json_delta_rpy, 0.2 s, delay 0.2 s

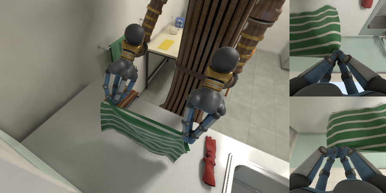R 694 -104 1220, 66 10 -74, 42 77 48, 2, tips 0 -10 179, 11 2 181, 2 12 181, -12 -2 180. L 647 234 1218, 66 9 -74, -62 63 -47, 3, tips 0 8 183, 9 -1 183, -1 -14 183, -8 -2 183. Camera 936 250 1701, -53 -40 -75, -61 79 0

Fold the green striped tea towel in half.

{"right": {"position": {"x": 0.1, "y": -0.1, "z": 1.1}, "grip": 0.00}, "left": {"position": {"x": 0.1, "y": -0.1, "z": 1.0}, "grip": 0.00}}
